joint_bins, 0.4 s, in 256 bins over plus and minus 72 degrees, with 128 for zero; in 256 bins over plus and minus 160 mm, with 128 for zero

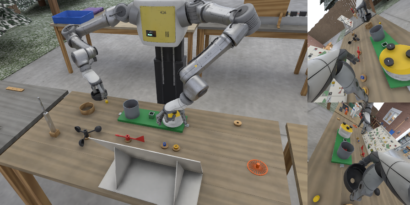R joints 26 71 -42 130 70 -51 -3, 507 -255 147, 0 0 -100, 50 87 0, 91, tips 10 -2 134, 25 107 137, 7 102 136, -11 47 60. L joints 87 62 -109 101 126 -24 -47, 626 220 132, 0 0 -100, -28 96 0, 104, tips 9 10 133, 26 -112 135, 7 -112 135, -11 -43 71. Torso joints 796. Base. Camera 1404 446 847, -75 -30 -59, -33 94 -7

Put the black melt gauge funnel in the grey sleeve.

146 111 119 130 130 114 126 186 128 129 128 128 128 128 128 128 128 128 128 128 128 128 128 128 128 128 128 255 128 128 128 128 128 128 128 128 128 128 128 128 128 128 128 128
